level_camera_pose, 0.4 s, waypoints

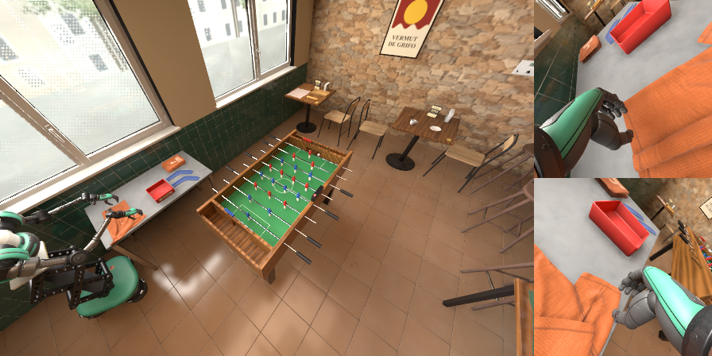R -1271 1374 829, 1 100 1, 49 -1 87, 38, tips 14 20 124, 22 73 126, 4 73 126, -13 74 121, -27 75 109. L -1587 1380 991, 1 100 0, -66 0 -75, 34, tips 15 -23 124, 21 -71 125, 4 -72 125, -13 -72 121, -28 -74 110. Base. Camera 1436, -4 74 67, 100 6 0
R182844457501600501549499587038t500500500i500500500m500500500r500500500l500500500 L103845498501600500434500425034t500500500i500500500m500500500r500500500l500500500 B500500500

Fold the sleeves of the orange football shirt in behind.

R183851457500600501549499587038i501500500l500501500 L100851495500600500432500426034
